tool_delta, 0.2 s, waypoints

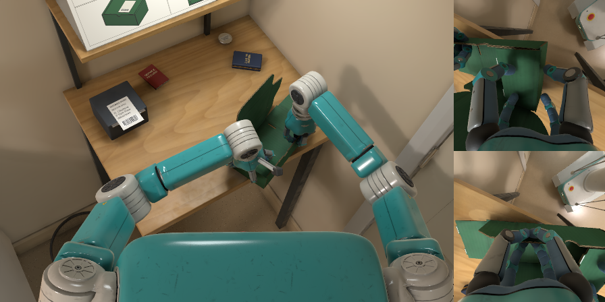R 262 1118 688, 7 100 -3, -97 6 -22, 2, tips 0 -7 123, 6 0 123, 0 9 122, -7 0 122. L 130 1101 604, 19 94 27, 18 23 -96, 62, tips 0 38 123, 38 0 123, 0 -37 123, -38 0 123. Base. Camera 2031, 5 87 50, 100 -6 0

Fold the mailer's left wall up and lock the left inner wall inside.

R501500505501501500498t500524482i468501471m499467470r530500472 L502498502489489500501t500500500i501500500m500500500r500500500 B500500500
